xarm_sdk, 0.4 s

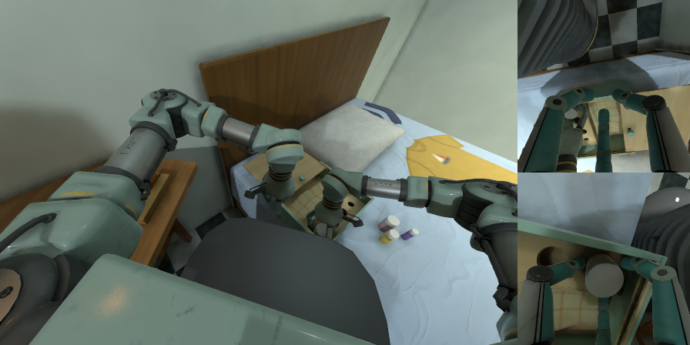R 399 -146 575, -21 -10 -97, -62 78 5, 61, tips 0 -39 147, 33 19 146, -35 19 146. L 387 43 719, 0 0 -100, 28 96 0, 30, tips 0 23 147, 20 -12 147, -20 -11 147. Base. Camera 100 20 1212, 62 17 -77, 26 -96 0
right.set_servo_cartesian([399.3, -145.6, 574.6, 176.8, -12.7, -140.6])
right.set_gripper_position(368)
right.move_thumb(0.0, -38.9, 146.7)
right.move_index(32.7, 18.6, 146.5)
right.move_middle(-34.7, 19.4, 146.1)
left.set_servo_cartesian([387.2, 42.5, 718.8, -180.0, 0.2, 164.0])
left.set_gripper_position(182)
left.move_thumb(0.0, 23.4, 146.7)
left.move_index(20.3, -11.5, 146.8)
left.move_middle(-20.0, -11.3, 146.7)
base.move(0.0, 0.0, 0.0)

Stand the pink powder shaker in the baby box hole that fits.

right.set_servo_cartesian([399.1, -146.0, 608.7, 176.8, -12.7, -140.6])
right.set_gripper_position(374)
right.move_thumb(0.0, -38.9, 146.6)
right.move_index(34.6, 19.4, 146.5)
right.move_middle(-34.2, 19.0, 146.1)
left.set_gripper_position(184)
left.move_thumb(0.0, 23.9, 146.7)
left.move_index(20.2, -11.5, 146.9)
left.move_middle(-20.1, -11.3, 146.8)
